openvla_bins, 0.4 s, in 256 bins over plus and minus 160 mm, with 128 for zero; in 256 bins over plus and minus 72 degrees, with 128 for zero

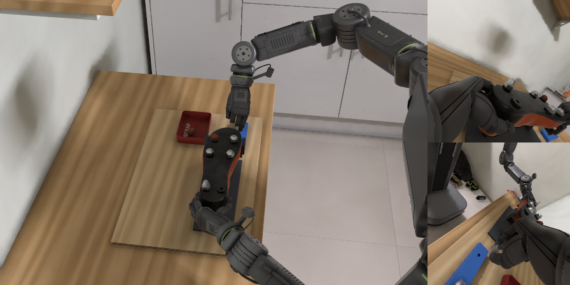R 75 -48 1563, -9 70 71, -6 70 -71, 6, tips 12 26 104, 13 52 105, 5 38 53, -8 34 48, -18 34 44. L 1 136 1336, 14 -46 87, 99 10 -11, 59, tips 13 -5 105, 18 -77 106, 3 -76 106, -11 -74 102, -23 -73 92. Base. Camera 1118, 0 -73 -68

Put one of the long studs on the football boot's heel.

125 95 76 142 105 131 0 128 128 128 128 128 128 128 128 128 128 128 128 128 128 128 128 128 128 128 128 128 140 128 128 128 128 128 128 128 128 128 128 128 128 128 128 128 128 128 128
